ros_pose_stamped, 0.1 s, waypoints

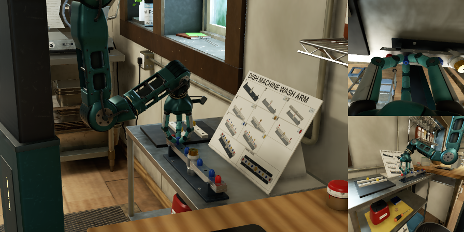R 381 41 76, 0 0 -100, -61 -80 0, 11, tips 0 -14 151, 12 7 151, -11 7 151. Base. Camera -440 -1240 621, 51 81 -29, 85 -53 1
pose: {position: {x: 0.3812, y: 0.0415, z: 0.0757}, orientation: {x: -0.948, y: 0.319, z: -0.002, w: 0.002}}
gripper: {position: 0.0107}
thumb: {thumb_x: 0.0000, thumb_y: -0.0137, thumb_z: 0.1511}
index: {index_x: 0.0120, index_y: 0.0069, index_z: 0.1510}
middle: {middle_x: -0.0115, middle_y: 0.0066, middle_z: 0.1512}
base: {forward: 0.0000, left: 0.0000, turn_left: 0.000}

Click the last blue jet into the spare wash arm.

pose: {position: {x: 0.3814, y: 0.0417, z: 0.0754}, orientation: {x: -0.948, y: 0.320, z: 0.001, w: 0.003}}
gripper: {position: 0.0000}
thumb: {thumb_x: 0.0000, thumb_y: -0.0007, thumb_z: 0.1451}
index: {index_x: -0.0050, index_y: -0.0031, index_z: 0.1410}
middle: {middle_x: 0.0065, middle_y: -0.0034, middle_z: 0.1402}
base: {forward: 0.0008, left: 0.0000, turn_left: 0.000}
